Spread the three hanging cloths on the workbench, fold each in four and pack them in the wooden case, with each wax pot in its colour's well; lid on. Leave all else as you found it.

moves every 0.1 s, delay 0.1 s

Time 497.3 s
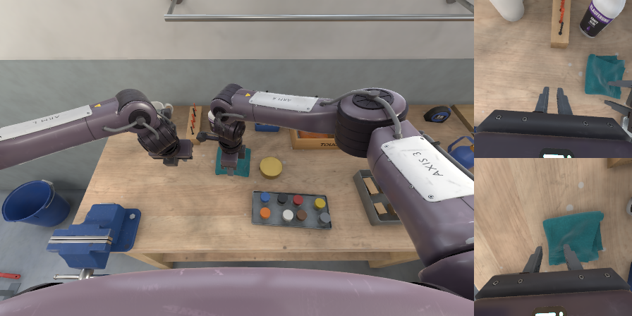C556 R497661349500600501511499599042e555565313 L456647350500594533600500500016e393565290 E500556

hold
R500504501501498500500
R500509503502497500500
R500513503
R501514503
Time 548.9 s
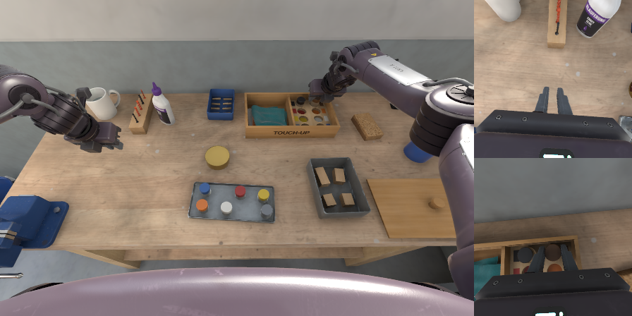C556 R577641416500587550600500501031e585560309 L411629349500594534600500500016e374555262 E500556

R501507498
R501505499
R501501498
hold
R501500497
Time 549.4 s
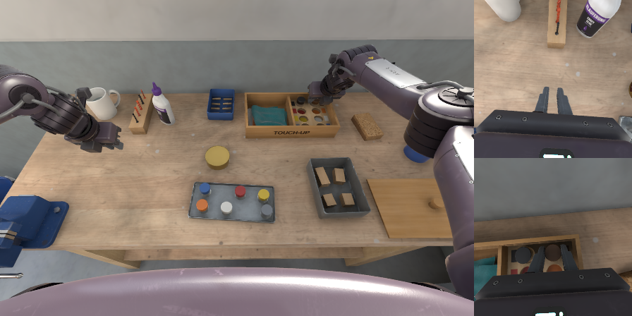C556 R577643416500587550600500501031e583561309 L411629349500594533600500500016e374555262 E500556

hold
hold
R501500497500500500512
hold
hold
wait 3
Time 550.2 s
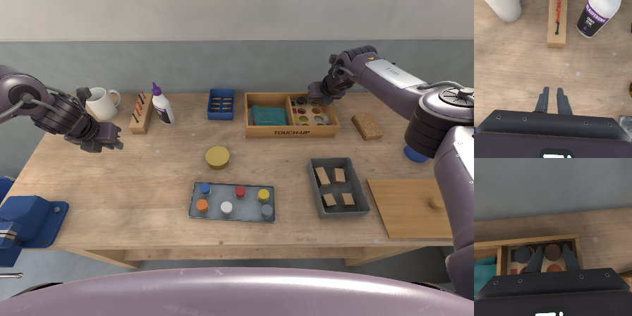C556 R577644416500587550600500501043e584561309 L411629349500594533600500500016e374555262 E500556

hold
hold
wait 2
R500489496
R499479494
R492472485500497500500
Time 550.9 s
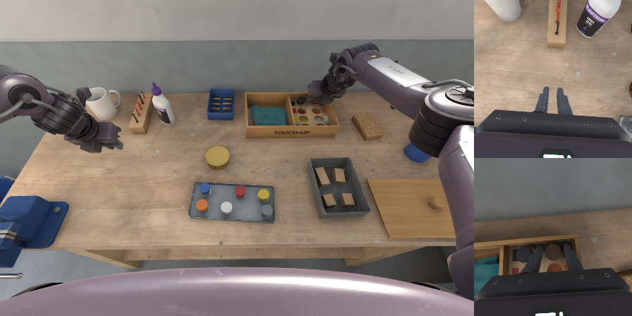C556 R577639415500587550600500501043e587559308 L411629349500594533600500500016e374555262 E500556

R483472475499494500500
R477478468498493500500
R473488463498492500500e521490488
R471495461498491500500
R471498461498491500500
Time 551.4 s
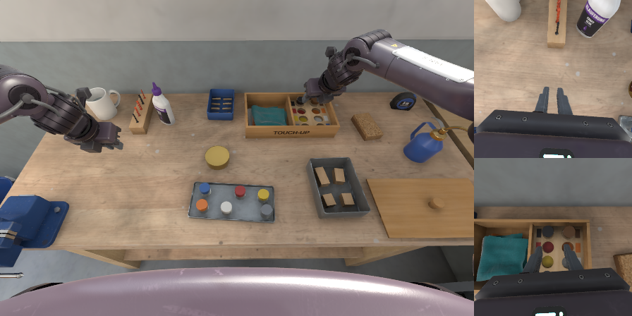C556 R564630399493588547599499515043e602552300 L411629349500594533600500500016e374555262 E500556

R471500461498491500500
R471499461498491500500
R471499461498491500500e508498494
R471499461498491500500e506497496
R470499462498491500500e504499498
